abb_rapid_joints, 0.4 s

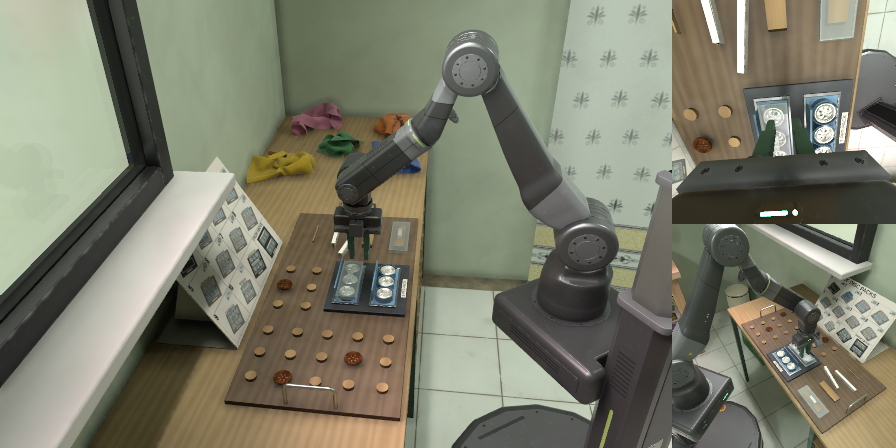R joints -51 42 89 0 48 86, 417 343 85, 0 0 -100, -58 -82 0, 24. Torso joints 434. Base. Camera -664 884 938, 77 -35 -53, -44 -90 -5
MoveAbsJ [-51.3,42.4,89.2,0.3,48.3,86.3], vmax, fine, tool0;
g_MoveTo 23.9;
Set_torso [433.6];
Set_base [0.0,0.0,0.0];

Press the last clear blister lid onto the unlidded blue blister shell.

MoveAbsJ [-40.8,41.2,92.0,0.1,46.8,75.9], vmax, fine, tool0;
Set_base [0.1,0.1,0.0];
